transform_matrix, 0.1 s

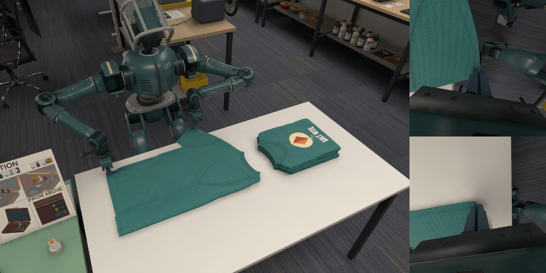R 388 -361 22, 0 1 -100, -100 0 0, 4. L 254 142 22, 0 0 -100, -100 0 0, 3. Base. Camera 1449 -354 1084, -68 32 -66, 43 90 -1
right matrix: 0.002 -1.000 -0.002 0.388 -1.000 -0.002 0.006 -0.361 -0.006 0.002 -1.000 0.022; gripper: 0.004
left matrix: -0.002 -1.000 -0.001 0.254 -1.000 0.002 0.004 0.142 -0.004 0.001 -1.000 0.022; gripper: 0.003
base: 0.000 0.000 0.000

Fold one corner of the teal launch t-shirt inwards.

right matrix: 0.002 -1.000 -0.006 0.389 -1.000 -0.003 0.007 -0.361 -0.007 0.006 -1.000 0.021; gripper: 0.000
left matrix: -0.003 -1.000 -0.005 0.256 -1.000 0.003 0.005 0.142 -0.005 0.005 -1.000 0.021; gripper: 0.005
